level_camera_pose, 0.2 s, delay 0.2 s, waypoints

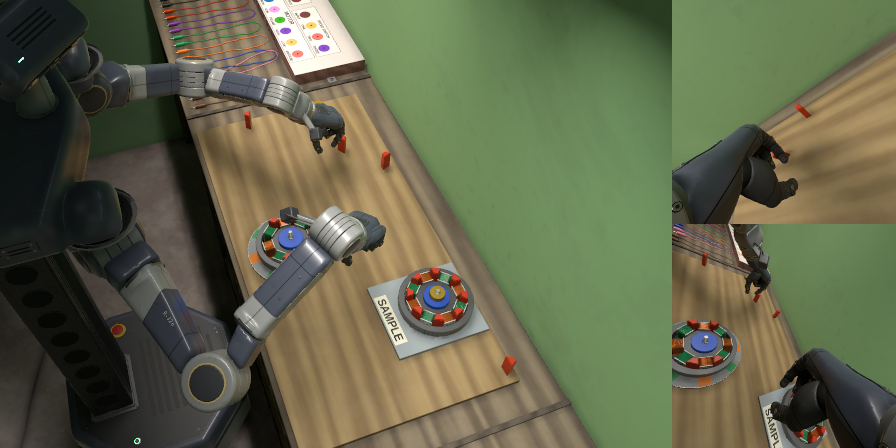R 37 1013 724, 0 100 1, 42 0 91, 12, tips 15 28 124, 15 67 125, 7 43 74, -10 40 66, -21 39 60. L -17 1112 1115, -5 100 7, -85 -1 -52, 13, tips 15 -27 125, 15 -67 125, 6 -44 74, -9 -40 66, -21 -39 59. Base. Camera 2011, 0 79 62, 100 0 0
R509753431500600501542500591012t500500500i500500500m500500500r500500500l500500500 L496778529495600507415499448013t500500500i500500500m500500500r500500500l500500500 B500500500

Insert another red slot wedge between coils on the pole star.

R509753431500600501542500591013i500501500l500500499 L505779545499600500439500420013i499500500l501500499 B500499500
